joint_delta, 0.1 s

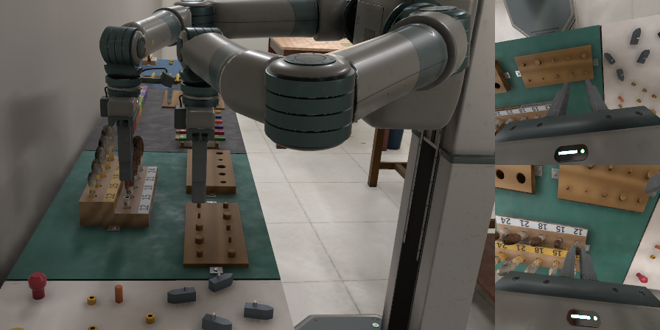R joints 87 -1 -92 72 -92 87 -108, 631 115 110, 0 0 -100, -1 100 0, 11. L joints 82 52 -85 127 -95 92 -105, 483 246 129, 0 0 -100, -1 100 0, 40. Torso joints 672. Base. Camera 489 1169 522, -10 -93 -34, -100 8 5

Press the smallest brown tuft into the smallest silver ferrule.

R500502500502500500501489 L500499500500500500501500 B500500500
